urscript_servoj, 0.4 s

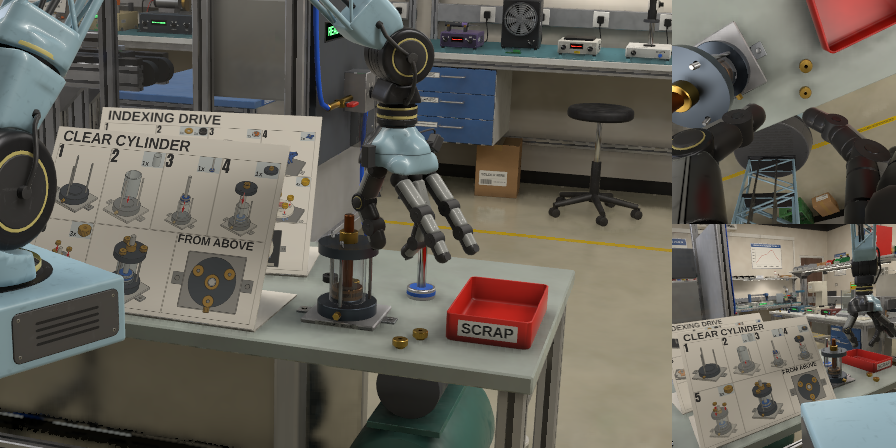R joints -14 32 -31 108 22 46 66, 678 -108 153, 1 0 -100, -8 -100 0, 38, tips 0 -32 175, 30 125 157, 0 30 178, -30 124 157. Torso joints 475. Camera -582 -1121 602, 72 65 -26, 67 -74 2
servoj([-0.2438, 0.5552, -0.5360, 1.8831, 0.3855, 0.7982, 1.1528])
rq_move(191)
set_thumb([0.000, -0.032, 0.175])
set_index([0.030, 0.125, 0.157])
set_middle([0.000, 0.030, 0.178])
set_ring([-0.030, 0.124, 0.157])
set_torso([0.475])

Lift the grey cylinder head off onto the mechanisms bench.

servoj([-0.3350, 0.4535, -0.4909, 1.9253, 0.2823, 0.8318, 1.0537])
set_thumb([0.000, -0.031, 0.176])
set_index([0.030, 0.124, 0.157])
